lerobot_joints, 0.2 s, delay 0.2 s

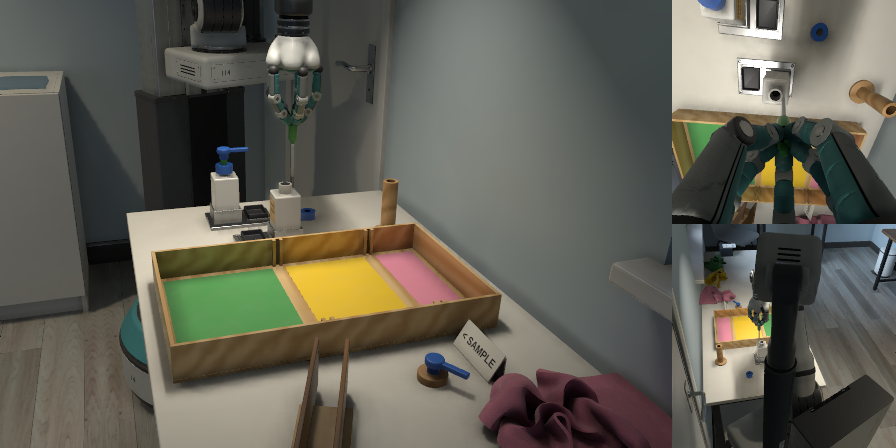R joints 19 31 91 0 58 -38, 608 -188 262, 1 0 -100, 95 32 1, 7, tips 0 -13 146, 12 -4 146, 7 9 147, -6 9 147, -11 -4 146. Torso joints 686. Base. Camera 1546 -939 543, -68 63 -39, 67 74 3
{"j1.pos": 19.0, "j2.pos": 30.7, "j3.pos": 91.4, "j4.pos": 0.3, "j5.pos": 57.5, "j6.pos": -37.6, "grip.pos": 5, "thumb_x.pos": 0.0, "thumb_y.pos": -13.2, "thumb_z.pos": 145.9, "index_x.pos": 12.2, "index_y.pos": -4.3, "index_z.pos": 145.9, "middle_x.pos": 6.7, "middle_y.pos": 9.1, "middle_z.pos": 146.5, "ring_x.pos": -6.2, "ring_y.pos": 8.6, "ring_z.pos": 146.6, "little_x.pos": -11.1, "little_y.pos": -3.9, "little_z.pos": 146.4, "t1.pos": 685.9, "forward.pos": 0.0, "left.pos": 0.0, "turn_left.pos": 0.0}

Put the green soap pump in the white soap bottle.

{"j1.pos": 20.5, "j2.pos": 30.5, "j3.pos": 91.8, "j4.pos": -0.1, "j5.pos": 57.3, "j6.pos": -39.9, "grip.pos": 0, "thumb_x.pos": 0.0, "thumb_y.pos": 1.8, "thumb_z.pos": 136.8, "index_x.pos": -8.3, "index_y.pos": 2.5, "index_z.pos": 131.6, "middle_x.pos": -7.0, "middle_y.pos": -9.0, "middle_z.pos": 131.1, "ring_x.pos": 7.0, "ring_y.pos": -10.3, "ring_z.pos": 130.9, "little_x.pos": 10.1, "little_y.pos": 3.1, "little_z.pos": 131.5, "t1.pos": 685.9, "forward.pos": 0.0, "left.pos": 0.0, "turn_left.pos": 0.0}
